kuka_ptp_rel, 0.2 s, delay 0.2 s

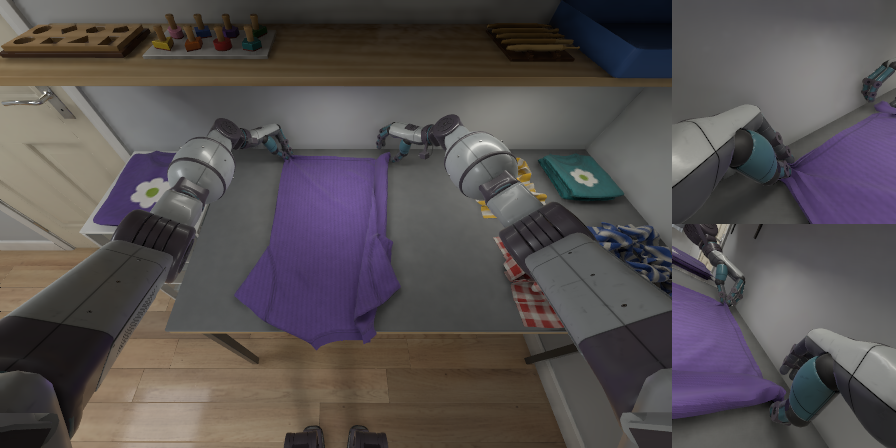R joints 68 24 -43 44 96 -42 -62, 962 -196 836, 26 26 -93, 66 65 37, 51, tips 22 22 154, 30 93 154, 6 94 155. L joints 66 17 -26 39 79 -47 -33, 961 186 827, 7 -49 -87, -92 30 -24, 0, tips 19 -48 154, 32 -61 154, 5 -62 155. Torso joints 524. Base. Head 0 54. Camera 156 1 1488, 58 0 -81, 0 -100 0

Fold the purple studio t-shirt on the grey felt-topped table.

R: PTP_REL {A1 -0.65, A2 5.01, A3 -3.02, A4 8.24, A5 -6.26, A6 0.99, A7 12.66}
R: GRIP(50.4)
R: SET_thumb({thumb_x -1.2, thumb_y 2.5, thumb_z -1.1})
L: PTP_REL {A1 0.03, A2 -0.03, A3 0.02, A4 -0.12, A5 0.02, A6 0.00, A7 -0.08}
L: GRIP(0.1)
L: SET_thumb({thumb_x -0.1, thumb_y 1.8, thumb_z 0.9})
L: SET_index({index_x 0.0, index_y 0.0, index_z 1.0})
